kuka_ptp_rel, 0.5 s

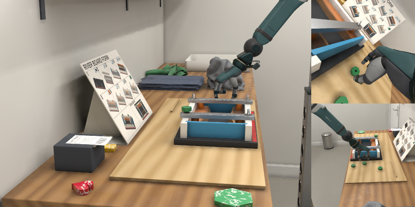R joints 75 19 122 1 0, 203 -490 62, 0 0 -100, 25 -97 0, 29, tips 15 16 124, 15 77 126, 6 43 74. Torso joints 595. Base. Camera 1992 -430 462, -96 -19 -23, -19 98 -1

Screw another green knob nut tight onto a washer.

PTP_REL {A1 0.01, A2 3.20, A3 0.32, A4 -3.54, A5 -0.40}
GRIP(28.4)
